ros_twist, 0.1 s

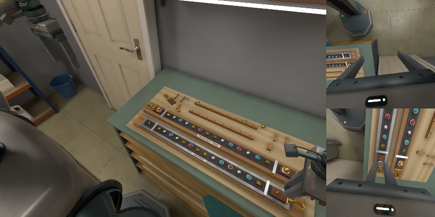R 416 -514 101, 0 0 -100, 100 -8 0, 24. L 402 397 334, 0 0 -100, 0 100 0, 128. Base. Camera 118 -285 666, 54 39 -74, 51 -86 -8

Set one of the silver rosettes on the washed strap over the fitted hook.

right_twist: {linear: {x: -0.002, y: 0.019, z: -0.044}, angular: {x: 0.00, y: 0.00, z: 0.00}}
right_gripper: {position: 0.000}
left_twist: {linear: {x: 0.000, y: 0.000, z: 0.000}, angular: {x: 0.00, y: 0.00, z: 0.00}}
left_gripper: {position: 0.128}
cmd_vel: {linear: {x: 0.000, y: 0.000}, angular: {z: 0.00}}
